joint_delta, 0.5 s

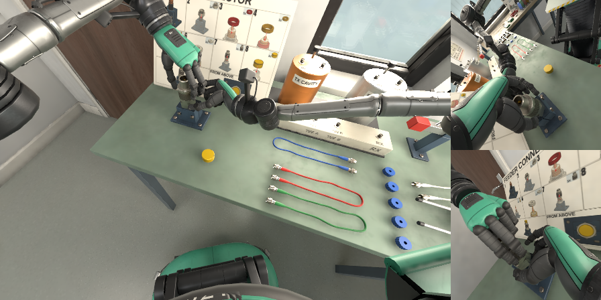R joints 100 50 -114 111 151 25 11, 581 -9 83, 20 92 -35, 98 -20 2, 39, tips 17 10 124, 16 84 125, 7 44 66, -10 41 58, -22 41 52. L joints 102 8 -83 40 120 -98 -95, 584 13 114, -1 1 -100, 66 75 0, 54, tips 18 -13 125, 24 -81 126, 5 -82 125, -10 -41 57, -22 -41 52. Torso joints 156. Base. Camera 182 -14 421, 52 -13 -84, -17 -98 4

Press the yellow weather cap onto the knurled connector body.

R356591709453319246581506t499496499i499504500m500499507r500499507l501497506 L519621505694508646756505t498503500i500498499m501499500r500501507l502502506 B500500500
